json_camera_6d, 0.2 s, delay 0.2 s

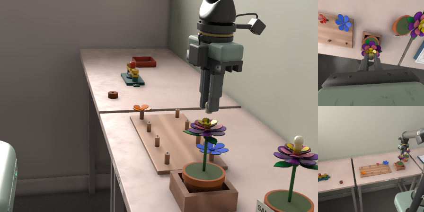R 95 -5 822, -5 95 32, 48 31 -82, 15. Camera 1312, 4 -95 -32
{"arm": {"position": [0.095, -0.005, 0.822], "rotation": [0.876, -0.113, 0.469, 0.480, 0.307, -0.822], "gripper": 0.015}}

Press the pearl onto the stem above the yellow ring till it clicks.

{"arm": {"position": [0.095, -0.002, 0.823], "rotation": [0.876, -0.113, 0.468, 0.479, 0.305, -0.823], "gripper": 0.012}}
